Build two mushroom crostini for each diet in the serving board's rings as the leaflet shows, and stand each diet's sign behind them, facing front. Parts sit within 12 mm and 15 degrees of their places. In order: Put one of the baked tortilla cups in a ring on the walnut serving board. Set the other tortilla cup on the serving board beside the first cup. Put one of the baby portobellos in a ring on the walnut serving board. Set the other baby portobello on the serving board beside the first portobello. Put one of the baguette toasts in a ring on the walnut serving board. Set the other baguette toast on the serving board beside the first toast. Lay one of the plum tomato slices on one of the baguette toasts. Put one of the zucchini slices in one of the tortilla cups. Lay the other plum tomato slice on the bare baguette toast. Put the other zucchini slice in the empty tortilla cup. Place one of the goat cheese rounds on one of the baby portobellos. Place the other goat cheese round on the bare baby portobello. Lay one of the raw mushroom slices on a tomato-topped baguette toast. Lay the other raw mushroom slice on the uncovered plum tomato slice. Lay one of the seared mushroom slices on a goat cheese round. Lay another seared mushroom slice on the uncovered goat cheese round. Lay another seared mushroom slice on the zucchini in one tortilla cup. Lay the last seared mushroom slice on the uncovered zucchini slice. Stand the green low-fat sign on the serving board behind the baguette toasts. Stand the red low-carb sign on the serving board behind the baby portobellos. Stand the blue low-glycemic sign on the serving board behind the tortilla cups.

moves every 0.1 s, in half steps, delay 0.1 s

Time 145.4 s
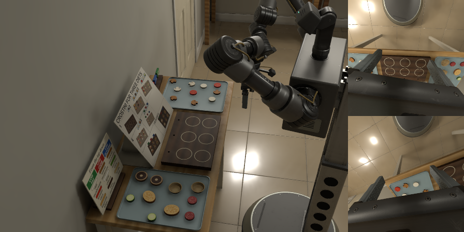C540 R582781658500600500461500408110e606678706 L563767585500600500461501408110e529679535

hold
R500494500 L500494500
R500480500e502480499 L500480500e502482499
R500462500e502464499 L500462500e502464499
R502450499e502452499 L502450499e502452499
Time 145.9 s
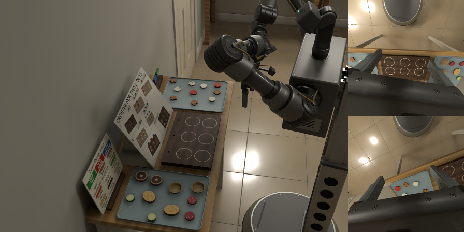C540 R582777658500600500461500408110e607675706 L563763585500600500461501408110e529675534

R502450499e503454501 L502450499e501454497
R500456500e498456501 L500456500e500456500
R500472500e491468500 L500472500e495466507
hold
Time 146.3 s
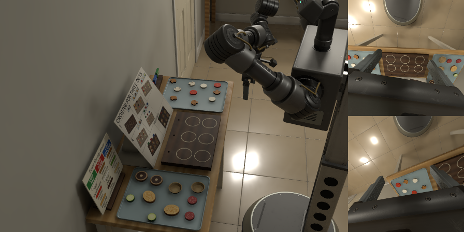C540 R582768658500600500461500408110e607666706 L564755585500600501461501408110e529666534

hold
hold
L500498500
hold
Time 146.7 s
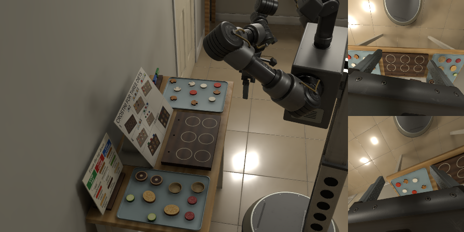C540 R582768658500600500461500408110e606666706 L563755585500600500461501408110e529666535

hold
B500500508
B500500522
R497500499 Le507490496 B500500541
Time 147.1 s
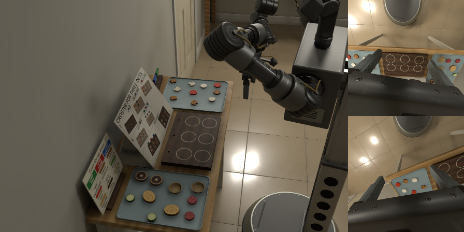C540 R580768657500600500463499407110e604666705 L564754583500600500463500407110e530666532

B500500556
L499500494e513484494 B500500566
R499498494 L499500494e513486496 B500500572
Le512488496 B500500572
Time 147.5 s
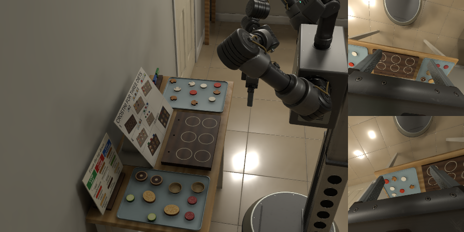C540 R568768644500600500480500402110e583666696 L564755569500600501480501402110e543663513

B500500569
B500500559
B500500545
Le491510500 B500500529
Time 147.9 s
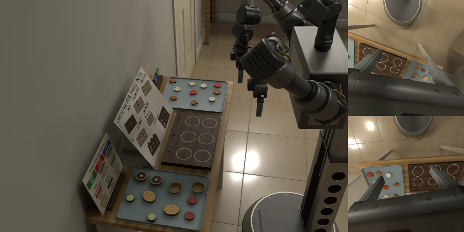C540 R558768630500600500497500400110e564666684 L568755555500600501497501400110e557663496

R502500504 B501500512
R501500506 L500500504e480522501 B510500498
B525500488
B541499481
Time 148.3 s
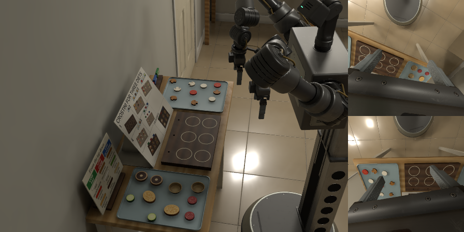C540 R556768630499600500498500400110e559666684 L566754555499600501498501400110e551666495

R485506501 B552499477
Re506492495 L483504502e507492501 B558499475
Le505494502 B558499476
B550499478
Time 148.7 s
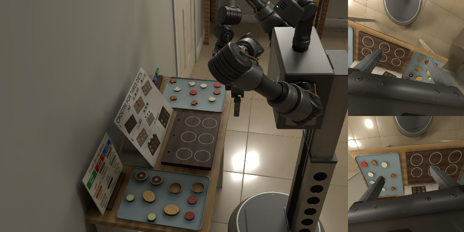C540 R534769637500600500492500400110e544665689 L539755561501600501491501400110e524665503

B538499483
Re494510505 B522500490
hold
hold
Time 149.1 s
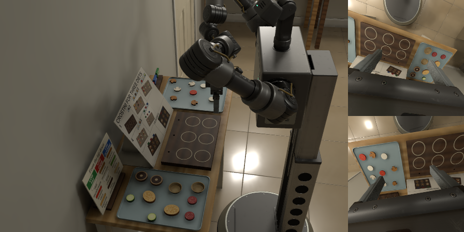C540 R525769641500600499488500401110e536666693 L528755566501600500488500401110e510665507

hold
hold
hold
hold
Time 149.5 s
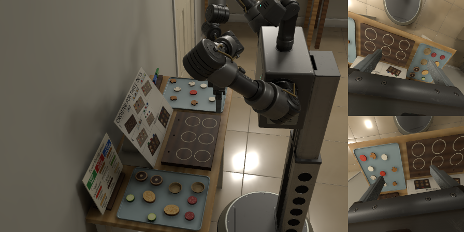C540 R527768640500600500488500401110e536666693 L529754565500600501488501401110e510665507

hold
hold
hold
hold
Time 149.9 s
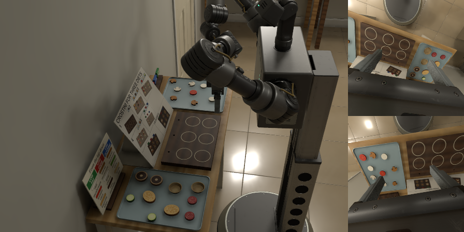C540 R526768640500600500488500401110e536666693 L529754565500600501488501401110e510665507

R496516515500514500460e512478485 L487516488500488500460e533468495
R493534530500528500460e521464471 L473534478500474500460e566436498
R493548544500536500460e512474476 L462544465500468500460e574430505
R494552550500536500460 L461548459500468500500e541464506
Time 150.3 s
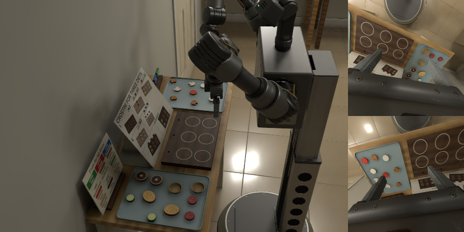C540 R525774645500600500473500404086e539661689 L525760561500600500502500400110e520656507

R491558558500536500461e476558555 L454556454500468500500e494506492
R485576572500544500500e466608598 L439572446500460500500
R479590582500554500500e475642620 L427586438500452500460e427586445
R479600591500562500500e494660626 L423594431500446500500e418620422
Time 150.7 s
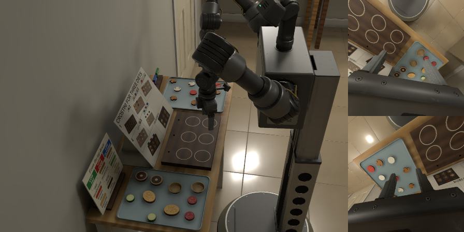C540 R523789659500600500445500417047e534680706 L514774550501600501529500404075e513664502

R484598589500562500500e518660616 L427594431500444500500e427638409
R491594589501564502500e538650602 L432592427499442503500e447642408
R498594590503566501500e554632585 L434594426499442503500e466634419
R512590595503566501500e569608575 L430594428498444501500e482624424
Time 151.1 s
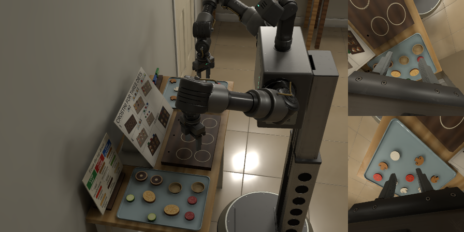C540 R521808677500600499414500449047e541710727 L499793536500600501564500423063e502691484

R526586597501562502500e582584566 L428596433498446501500e491608442
R548576595501558502500e604574564 L433602438498446501500e495610451
R566562588500556500500 L441606445499450503500e497604463
R575546574500550500500 L459602458499454503500
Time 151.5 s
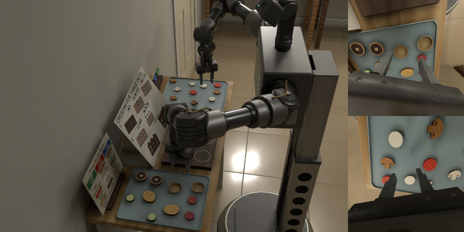C540 R529824696501600500401501488047e560725740 L486814524501600500587499451063e500713474

R570530554501542502500e599530533 L473590473499462503500
R555520537501530502500e580528520 L486570489501472502500
R538512526500518500500e556516514 L494548496501484502500
R518504513e528504506 L496522502
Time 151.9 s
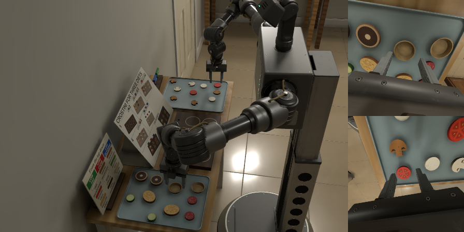C540 R541829705500600500401500511047e577730745 L482828520500600500595500470063e499724473

L500510500500498500500
hold
hold
hold
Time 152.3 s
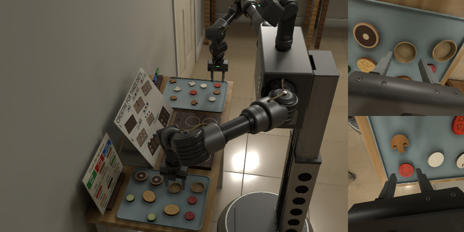C540 R542829705500600500401500511047e578730745 L482830520500600500596500471063e499725473

L498504510
L498512514
L497520513
L498524505
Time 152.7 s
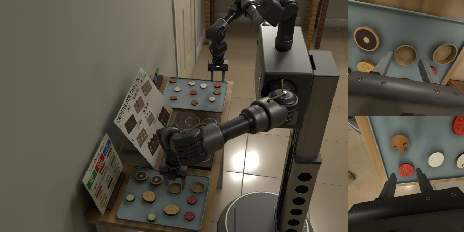C540 R542829705500600500401500511047e578730745 L482832522500600500596500471063e498726475

L500524500
L502516499501500502491
L502508499
hold
